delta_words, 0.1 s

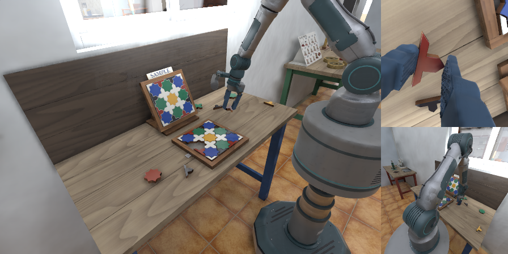R 173 532 1001, -23 97 1, -97 -23 -3, 33. Base. Camera 611, -2 55 83, 100 4 0

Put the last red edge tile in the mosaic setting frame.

R left 28 near 50 tipnear 1 ccw 16 close 9 B500500500
